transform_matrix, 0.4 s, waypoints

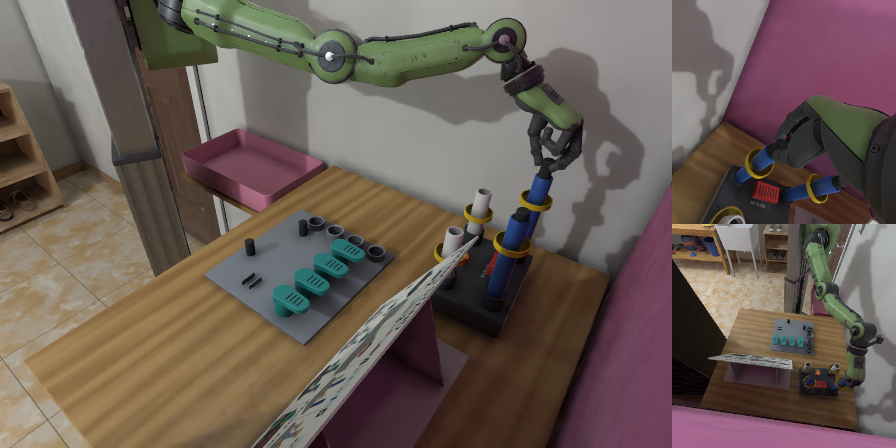R 582 -697 291, 4 -9 -99, 46 -88 10, 12, tips 16 32 124, 24 60 125, 6 58 125, -10 43 56. Base. Camera -30 -1159 662, 31 73 -61, 92 -39 0
matrix: 0.885 0.464 0.039 0.582 0.466 -0.880 -0.095 -0.697 -0.010 0.102 -0.995 0.291; gripper: 0.012; thumb: 0.016 0.032 0.124; index: 0.024 0.060 0.125; middle: 0.006 0.058 0.125; ring: -0.010 0.043 0.056
base: 0.000 0.000 0.000

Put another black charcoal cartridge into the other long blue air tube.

matrix: 0.883 0.468 0.040 0.582 0.469 -0.878 -0.095 -0.698 -0.009 0.102 -0.995 0.287; gripper: 0.001; thumb: 0.019 0.050 0.118; index: 0.022 0.051 0.122; middle: 0.005 0.051 0.121; ring: -0.010 0.042 0.056
